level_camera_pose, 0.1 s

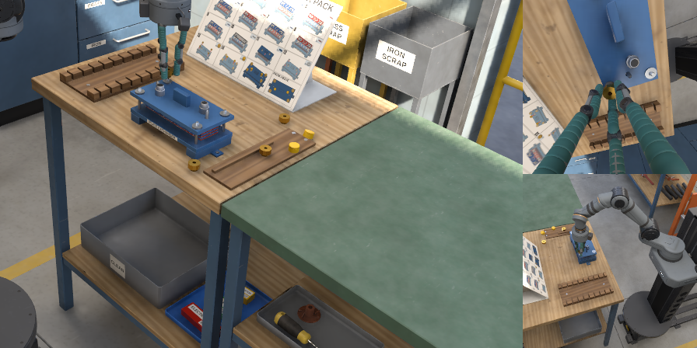R -150 839 1644, 0 100 -1, -34 0 -94, 26. Base. Camera 1812, 6 57 82, 100 -10 0
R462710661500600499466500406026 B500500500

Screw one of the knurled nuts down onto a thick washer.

R462711661500600499466500406018
